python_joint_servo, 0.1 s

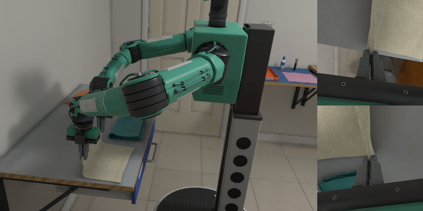R joints 78 -5 -97 80 76 -82 -4, 517 171 890, 5 0 -100, 100 1 5, 4. L joints 97 65 -120 110 82 -64 -43, 518 381 891, 5 0 -100, -100 0 -5, 4. Torso joints 681. Base. Camera 156 1264 1523, 9 -91 -41, -99 -12 4
right.servo_j([1.358, -0.086, -1.692, 1.390, 1.324, -1.425, -0.070])
right.gripper.move(0.004)
left.servo_j([1.688, 1.141, -2.099, 1.924, 1.423, -1.122, -0.758])
left.gripper.move(0.004)
torso.move(0.681)
base.move(0.000, 0.000, 0.000)

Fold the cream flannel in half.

right.servo_j([1.370, -0.082, -1.743, 1.567, 1.217, -1.432, 0.124])
right.gripper.move(0.000)
left.servo_j([1.684, 1.269, -2.123, 2.108, 1.235, -1.081, -0.641])
left.gripper.move(0.000)
